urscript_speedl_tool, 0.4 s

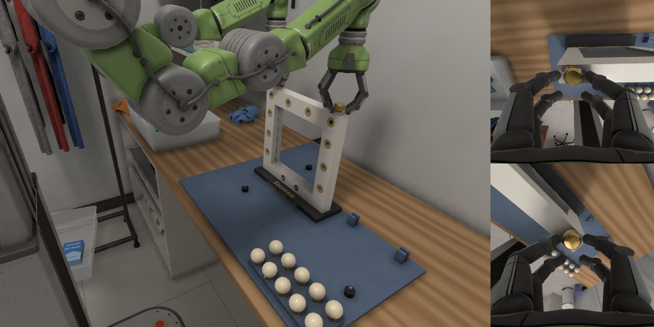R 244 253 738, 0 100 -1, 98 -1 -22, 32, tips 19 -24 146, 18 24 146, -18 19 144, -18 -19 144. L 92 254 975, 0 100 0, 48 0 -88, 35, tips 19 26 147, 18 -25 147, -18 -24 146, -18 23 146. Base. Camera 1391, 1 50 87, 100 -2 0

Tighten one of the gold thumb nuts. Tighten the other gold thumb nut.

speedl(in_tool([0.014, 0.038, -0.003, -0.01, 0.03, -2.13]), a=5) # right
rq_move(186) # right
set_thumb([0.000, 0.000, 0.000]) # right
set_index([0.000, 0.002, -0.001]) # right
set_middle([0.000, 0.004, 0.001]) # right
set_ring([0.000, -0.004, 0.001]) # right
speedl(in_tool([0.016, 0.033, 0.000, -0.02, 0.00, -2.13]), a=5) # left
rq_move(185) # left
set_thumb([0.000, 0.000, 0.000]) # left
set_index([0.000, 0.000, 0.000]) # left
set_middle([0.000, 0.000, 0.000]) # left
set_ring([0.000, 0.000, 0.000]) # left
set_base([0.000, 0.000, 0.000])
